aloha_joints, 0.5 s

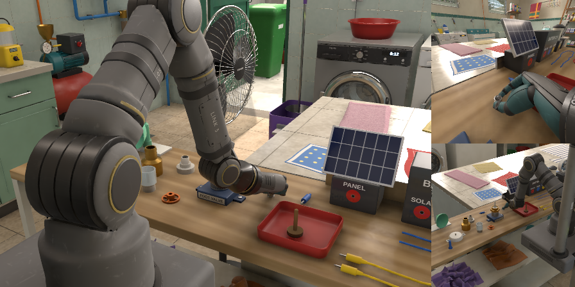R joints -10 46 -7 119 29 -39 55, 556 -14 19, 62 31 -72, 45 -89 0, 4, tips 13 29 104, 13 53 105, 5 37 60. Torso joints 575. Base. Camera -226 -348 494, 79 48 -39, 51 -86 -2
[-0.174, 0.796, -0.122, 2.083, 0.500, -0.685, 0.959, 0.05, 0.013, 0.029, 0.104, 0.013, 0.053, 0.105, 0.005, 0.037, 0.060, 0.575, 0.000, 0.000, 0.000]

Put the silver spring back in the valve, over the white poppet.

[-0.314, 0.542, -0.156, 2.231, 0.744, -0.615, 0.788, 0.00, 0.013, 0.035, 0.102, 0.014, 0.047, 0.103, 0.005, 0.037, 0.056, 0.575, 0.000, 0.000, 0.000]
